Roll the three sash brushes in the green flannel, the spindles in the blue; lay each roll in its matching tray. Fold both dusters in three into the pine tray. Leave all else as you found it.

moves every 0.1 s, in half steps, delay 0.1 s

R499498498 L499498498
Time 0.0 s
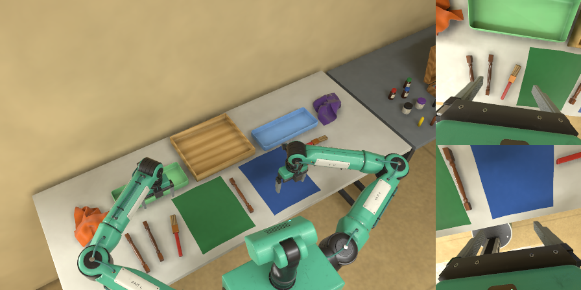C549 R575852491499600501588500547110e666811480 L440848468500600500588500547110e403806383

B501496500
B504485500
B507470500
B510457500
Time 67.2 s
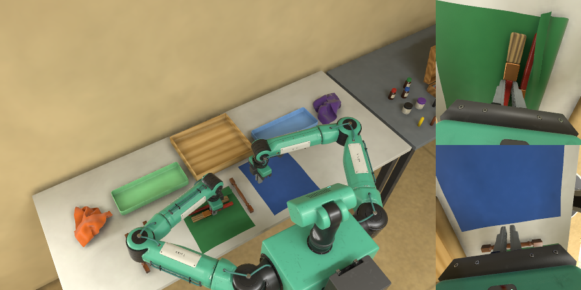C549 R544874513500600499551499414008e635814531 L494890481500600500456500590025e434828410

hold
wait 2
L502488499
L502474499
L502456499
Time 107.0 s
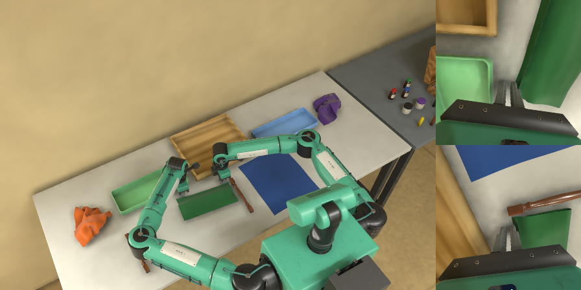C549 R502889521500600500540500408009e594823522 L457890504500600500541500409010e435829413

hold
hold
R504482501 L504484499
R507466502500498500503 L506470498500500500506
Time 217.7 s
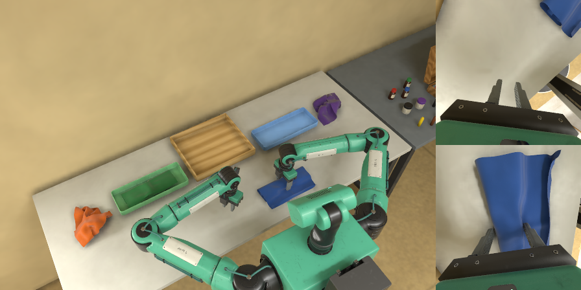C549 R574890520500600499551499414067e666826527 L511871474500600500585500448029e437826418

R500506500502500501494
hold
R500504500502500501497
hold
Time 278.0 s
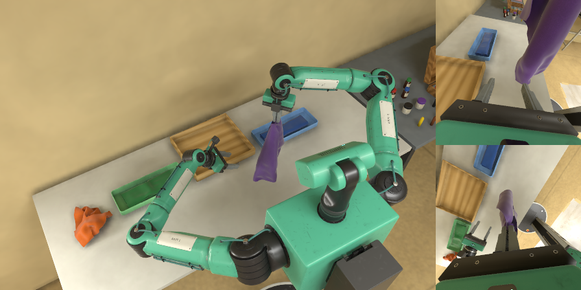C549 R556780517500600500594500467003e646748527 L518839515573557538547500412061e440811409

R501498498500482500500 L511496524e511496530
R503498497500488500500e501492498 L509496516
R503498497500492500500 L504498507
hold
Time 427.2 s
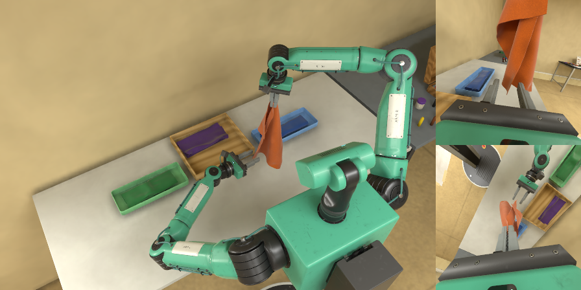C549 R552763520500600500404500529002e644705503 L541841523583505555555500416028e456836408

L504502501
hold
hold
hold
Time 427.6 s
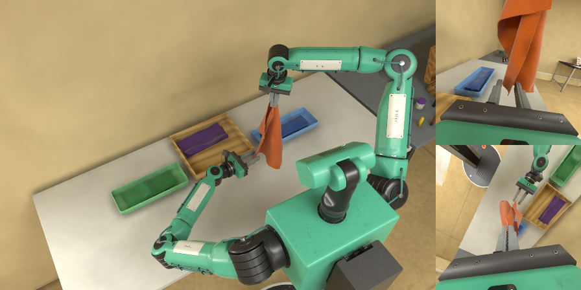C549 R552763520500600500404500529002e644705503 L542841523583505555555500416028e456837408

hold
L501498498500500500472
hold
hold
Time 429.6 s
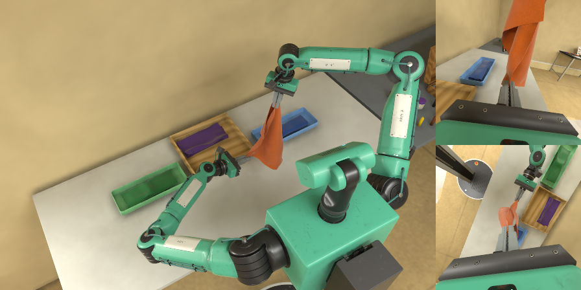C549 R555768523482598489411489544002e656712507 L531840517583525549551498414002e444819407

R511516509488516516500 L464492479488504516500e470440499
R511516509488516516500 L466492479488506516500e475442501
R511518507488514516500 L467490481489504518500e479448500
R508520506486514517500 L467488481489502518500
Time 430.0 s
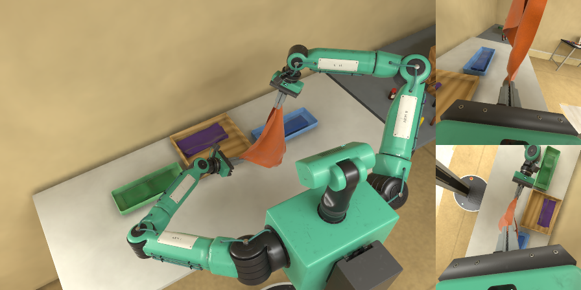C549 R557772525470594483418483555002e664718510 L523839514581540544549497413002e438807406

R506520506484514515500 L467488481489500518500
R506520506483514513500 L468486483491500517500
R506522506485514513500 L468486483491500519500
R506524506486514515500 L469484482491500519500
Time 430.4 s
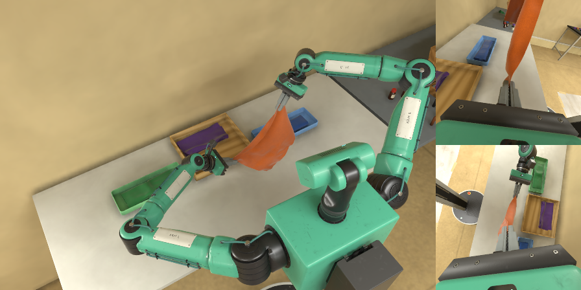C549 R558776527459588477425482564002e670726512 L517837511576551541549497413002e434797404

R506522505484514515500 L470484484491500517500
R506522505484514515500 L472484483489500518500e492454502
R504524505483512513500 L472484483489500518500e495456506
R504526505483512513500 L472482483491500517500e494456500
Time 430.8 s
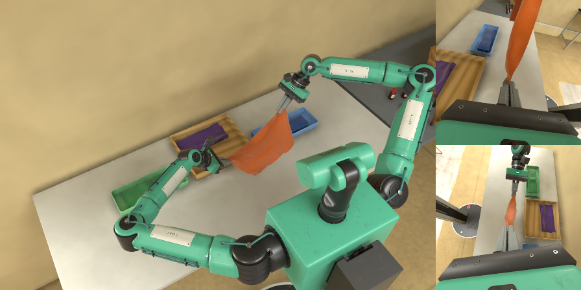C549 R559781529448580472434483573002e676733514 L510834507568564537550497413002e432787403

R504526505483512513500 L472482483491502517500e497462503
R501526504481512512500 L472480483491502519500
R501528502481510512500 L474480485489500520500
R501530502481510512500 L475480487489500518500
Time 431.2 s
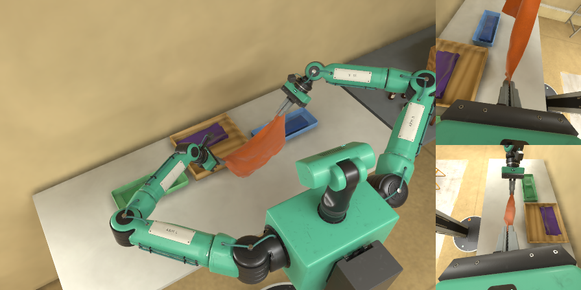C549 R560788531437570465442488581002e680742515 L503830504557576531550498413002e431779403

R499528502481510512500 L477480486491500517500
R499528502481512512500 L477480486491500517500
R496528501481512514500 L477478486491500517500
R496530501481510514500 L477476486489500518500
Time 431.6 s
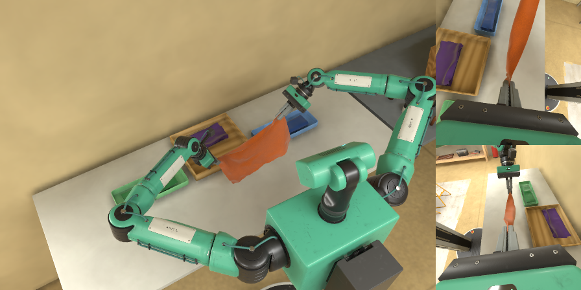C549 R559794532429560462449495586002e684750516 L499827502548584526550498414002e431773404

R494534502484506515500 L477474486489500520500
R492538500487502519500 L478474488488500522500
R491540499488500522500e495548512 L478472488488500522500
R491540499486500523500e495552512 L478472488488500522500e512458519
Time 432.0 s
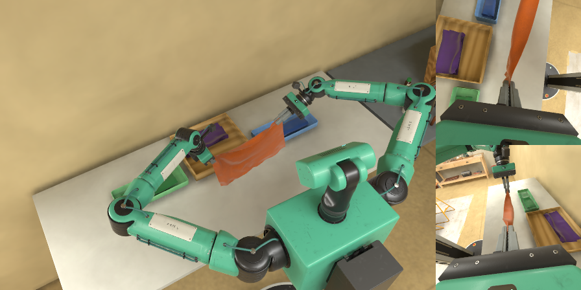C549 R558802533422546458452499588002e684760518 L494821499535592519551498414002e433766406

R489540497486502521500 L479470487488500522500
R489538497487502521500 L481470487488500522500
R491532497491502517500 L484474490491500517500
R493522498493500512500 L487482491493500512500
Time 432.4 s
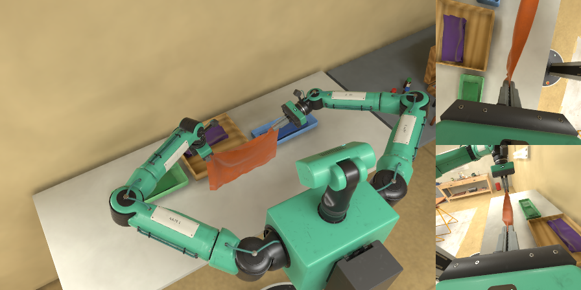C549 R555811533415527455453500588002e684771520 L489815497518598510551499414002e435758409

hold
R499502496 L496496495499500502500
hold
hold
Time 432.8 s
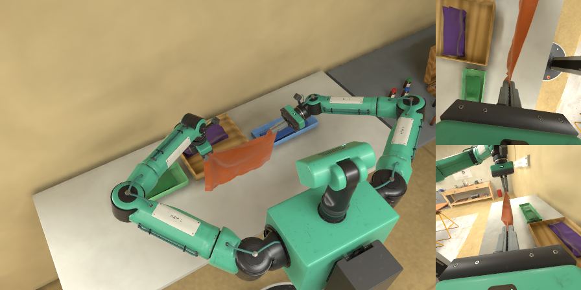C549 R555813533415524454452500588002e683773520 L488814497515598508551499414002e435756410

hold
hold
R497496497
hold
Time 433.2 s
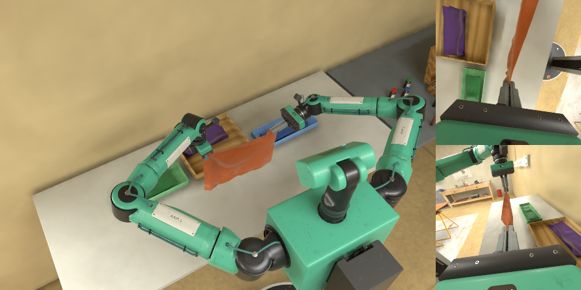C549 R555813533415524454452500588002e683773520 L488814497515598508551499414002e435756410

hold
hold
hold
hold
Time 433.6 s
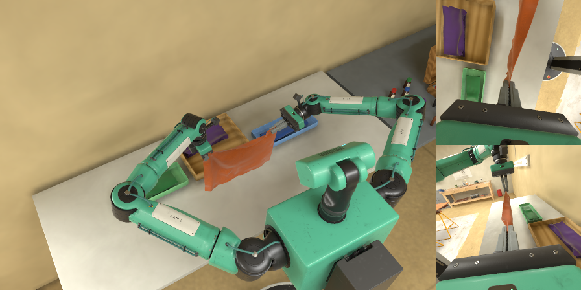C549 R554812533415524454452500588002e683773520 L488814497516598508551499414002e435756410

hold
hold
hold
hold
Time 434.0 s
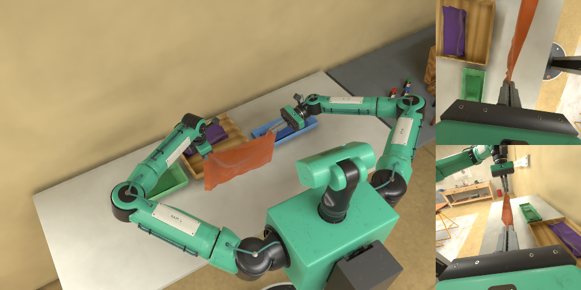C549 R554812533415524454452500588002e683773520 L488814497516598508551499414002e435756410

hold
hold
hold
hold
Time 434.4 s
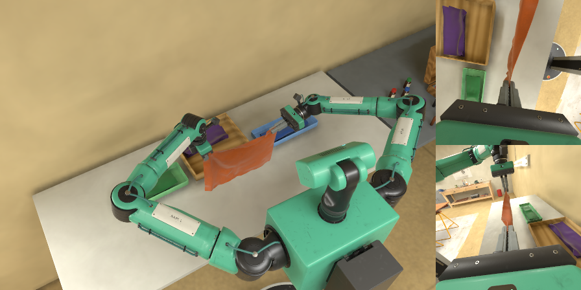C549 R554812533415524454452500588002e683773520 L488814497516598508551499414002e435756410

hold
hold
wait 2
R499498498 L499500498
R496504507 L494506506501502502500
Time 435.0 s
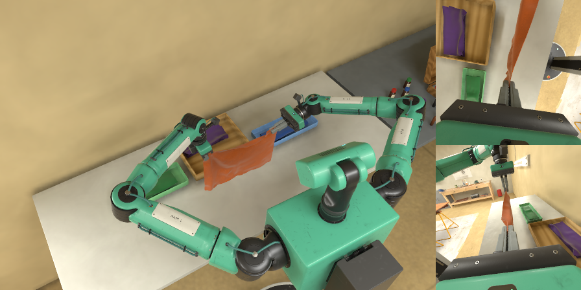C549 R554812533415524454452500588002e683773520 L488814497516598508551499414002e435756410

R491510517 L488512516
R483520532 L480520531502502501500
R479526542 L473528542504502501500
R479528548 L469530543505504503500e511514528
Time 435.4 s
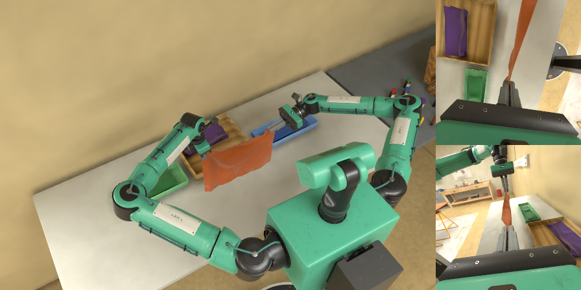C549 R552816538415524454452500588002e677775523 L485818502515599509550500413002e436759413

R480530544 L472532540e513510529
R486538529502500501500 L481538527506502505500e509516522
R493546512505500503500 L491548511506502505500
R504550493507500504500 L501550491508500506500
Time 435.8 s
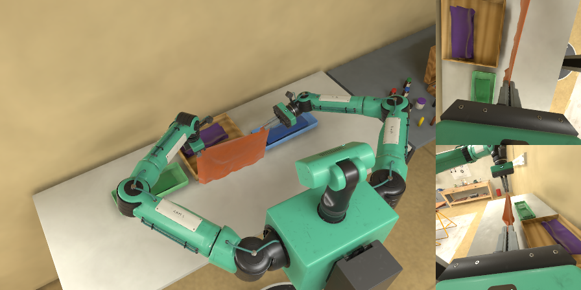C549 R548824547415524454452499588002e670780525 L480826510513599511548504412002e438762417

R513548475510498505500 L511548476508498506500
R520542463514496504500 L518542463510498505500
R523538458516496504500 L521538458511498507500
R522536456515496502500e517506493 L522536456511498507500
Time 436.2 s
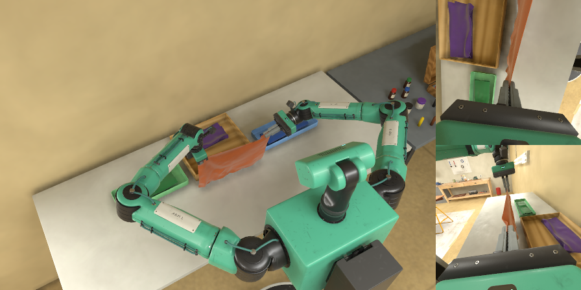C549 R552835540415525454450488586002e674785524 L483837504508598519548513413002e435766412

R522534456515496502500 L522536456511498507500
R523534458515496502500 L520536456510498505500e493512483
R523536458515496502500 L520536456508498506500e493510485
R523538458516496504500 L523538458508500506500e495512489
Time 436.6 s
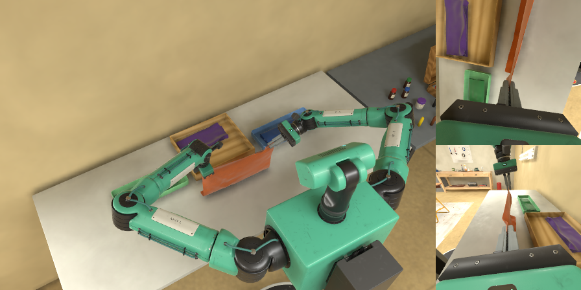C549 R555841533415529455449480583002e679786521 L487844496503597525549520415002e433768408

R522538456516494504500 L523538458508500506500
R523536458515494502500 L521538458508498506500
R521536460515494502500 L519536459508498506500
R519528465513496502500 L517530466507500504500
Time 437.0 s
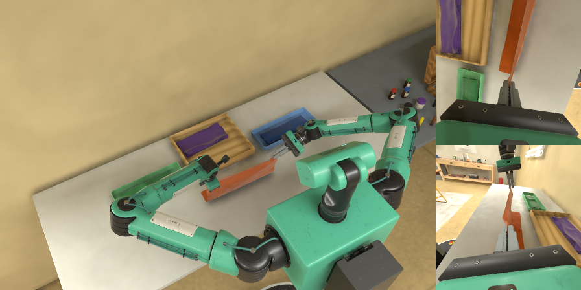C549 R560850524417532455446469579002e683789519 L492852487499595530549527417002e432772405

R513520475509498501500 L511520476505500503500
R508510485 L506510486
R502502493502498499500 L502502493501500502500
R499498498
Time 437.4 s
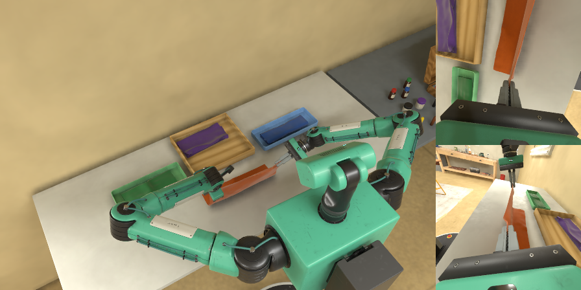C549 R562854520417534455445465576002e685790517 L494856483497594533548531418002e431775404

hold
L499498498
hold
hold
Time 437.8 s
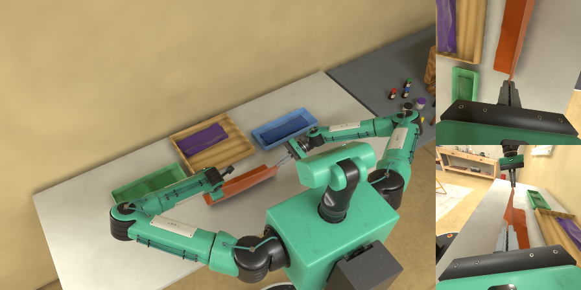C549 R562854520417534455445465576002e685790518 L494856483497594533548531418002e431775404

hold
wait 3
R505506490506498500500 L503506491502498501500
R509516483511496501500 L508516485505498503500
R513526473516494499500 L511528476506498505500
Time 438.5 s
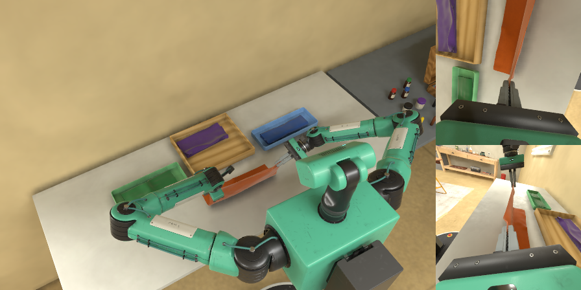C549 R563856519418535455444462573002e686791517 L494858482496594535548532419002e431776404

R517534468523490499500 L514536471508498506500
R519538465525490499500 L515538468508498506500
R518538463525490499500 L517538466508498506500
R519536465525490499500 L517538466508500506500e502532499
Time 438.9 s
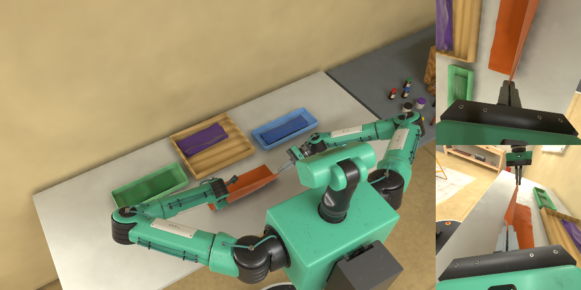C549 R567864512421543457439451562002e687792516 L498866476491591539548539421002e432783403

R519536465525488499500 L517536468510500505500e504534501
R519536465525488499500 L517536468510498505500e507538502
R519536467525488499500 L515536468508498506500
R516532470525486501500 L515532473508498506500
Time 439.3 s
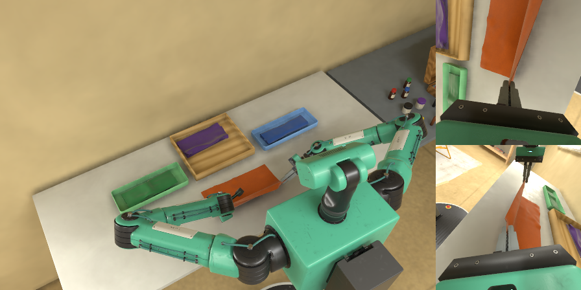C549 R570871506424551459435442549002e688792515 L501873470488589545547545424002e432791403

R513528475528484502500 L511528476509498508500
R512524478528482504500 L510526478509498508500
R510522478528480504500 L511524480508500506500
R510522478528478502500 L510522478510500505500
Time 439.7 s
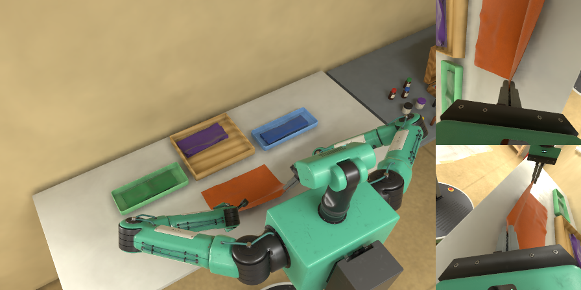C549 R573877501428557461431433528002e688793515 L503879466483585550546551427002e434798403

R511522480530480501500 L510524478511498507500
R511522480530480503500 L510524478511498507500
R511520480528480504500 L511522480508498506500
R509516483522484504500 L509518483506500505500
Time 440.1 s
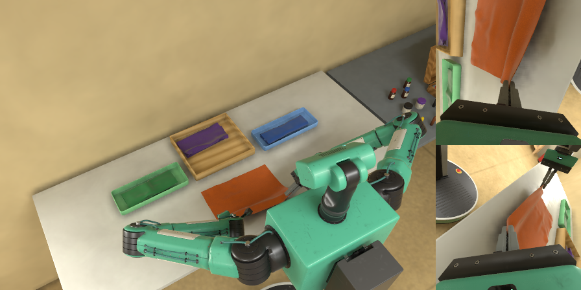C549 R575883496433565464431428500002e686791517 L506885461478580556544559432002e436806402

R507512488515488502500 L505512488506500505500e506512506
R505506494508494500500 L502506493e504506505
R501500498504498499500
hold
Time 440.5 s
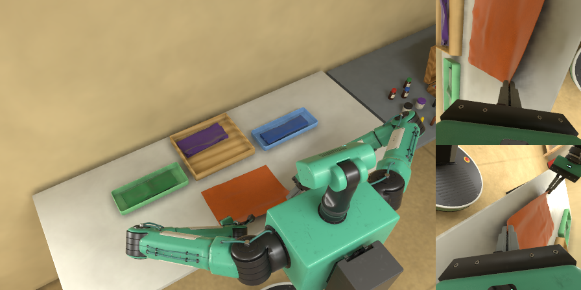C549 R576885495434567465431428491002e685791518 L507887460477578558543561433002e437808403

hold
hold
R499500498500500500510 L499498498500500500510
R501500498500500500504 L499498498500500500505
R501498498500500500504
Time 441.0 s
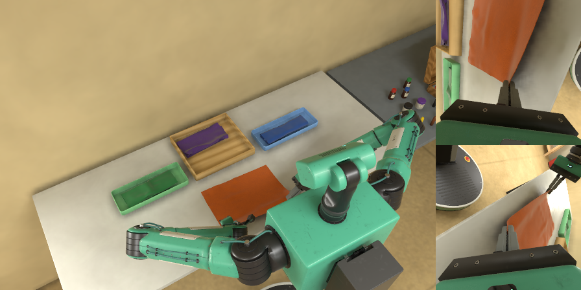C549 R576885495435567465431428491009e685791518 L506887460477579557543561433012e437808403

L501498496
R502496499500500500505 L503496495500500500511
L503492491
R507492502 L504484486
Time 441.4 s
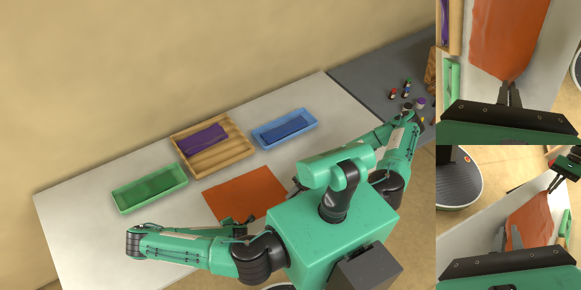C549 R576885495435567465431428491013e685790517 L507887459477579557543561433015e437808403

R514484506 L508474477
R524476509500500500503 L506466473498502501504
R529472512 L497462478492506500500
R528468510504498499504 L483462486482510501503e479442492
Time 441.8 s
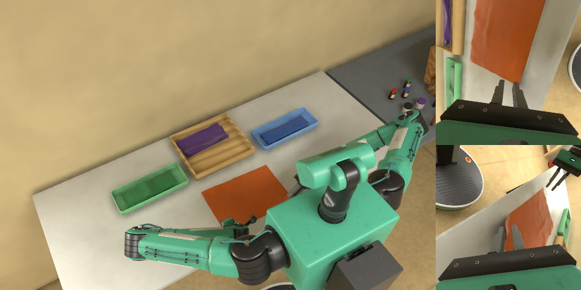C549 R581880497435567465431428491016e691788514 L507880455478580556541559431019e435805400

R526466509508496491500 L473464494475514501500e474424491
R523464508512494484504e510458497 L468464497473516500503e478420488
R523464506515494481500e513466494 L466464498473516500500e480424483
R522462504516494483504e516474491 L466464498475516499503e486428481
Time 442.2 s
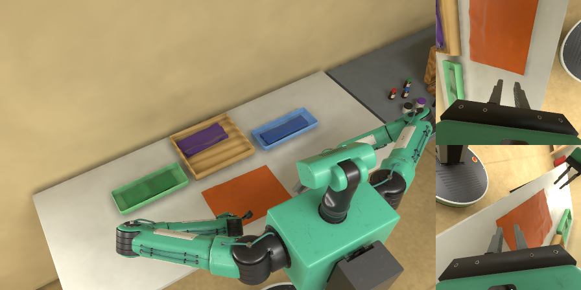C549 R586873500443575468425436483024e695780513 L501872454483589542532545417025e431789398

R524462503516494483500e515480489 L467464495475516501500
R522464504516492483500e515490489 L470466497475514501500
R519472507512494486500 L474472497479512500500
R512480505509496489500 L481478500485508500500
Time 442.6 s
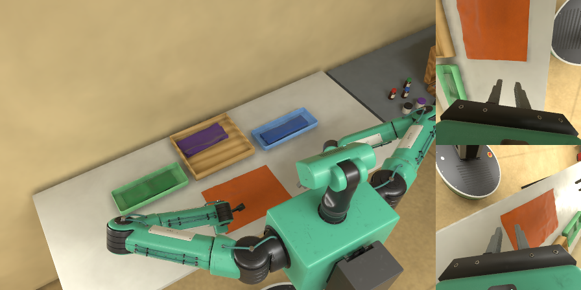C549 R590867501452584474420446474028e699777510 L495866454486595529524532408028e429777394

R504488501 L491488497492504500500
R501496498501500498500 L498496499498500501503
L499500498500500500500
hold
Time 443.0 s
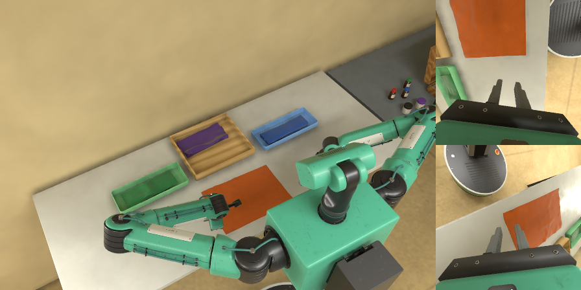C549 R591865501456587477418451472028e699776510 L493864454487596525521527406031e429775394

hold
hold
R487498491501498498503 L502498512498506501500
R472498483505498494500 L504498528496514501500
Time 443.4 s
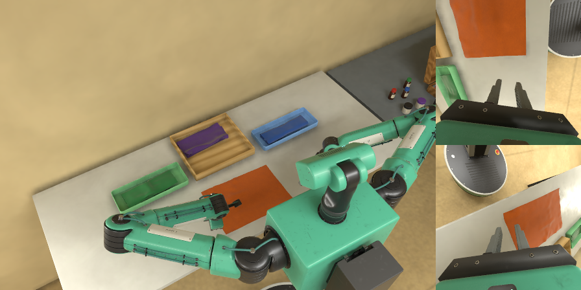C549 R590865500457587477418452471031e698776511 L494864455487596524518526405031e429775395

R454498479505498490500 L504500547492524500500
R442498474507496488500 L505500559490532501503
R434498470509496487500 L505498563490536501500e520472559
R436498467510496486503 L505498563490536501500
